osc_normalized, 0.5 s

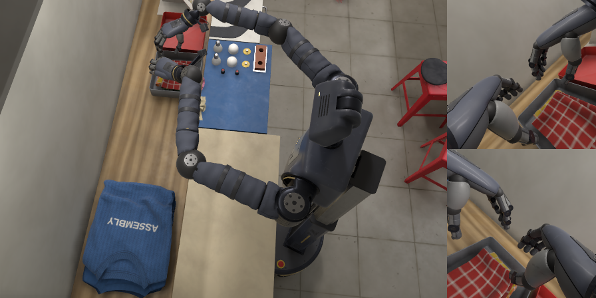R 739 -186 557, 8 35 -93, 71 64 31, 44, tips 15 17 124, 21 76 125, 4 76 125, -13 77 121, -27 78 109. L 695 -96 560, 27 -21 -94, -95 7 -29, 84, tips 15 2 125, 21 -97 126, 4 -96 126, -13 -95 122, -27 -93 108. Base. Camera 140 578 1784, 16 -36 -92, -90 -44 1

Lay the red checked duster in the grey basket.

[0.002, 0.001, -0.001, 0.000, 0.000, 0.000, 0.07, 0.000, 0.000, 0.000, 0.000, 0.000, 0.000, 0.000, 0.000, 0.000, 0.000, 0.000, 0.000, 0.000, 0.000, 0.000, -0.280, 0.229, 0.070, 0.118, 0.088, -0.132, -1.00, 0.000, 0.000, 0.000, 0.001, -0.014, -0.006, 0.000, 0.000, 0.000, 0.000, -0.023, 0.001, -0.002, -0.014, -0.007, 0.000, 0.000, 0.000]
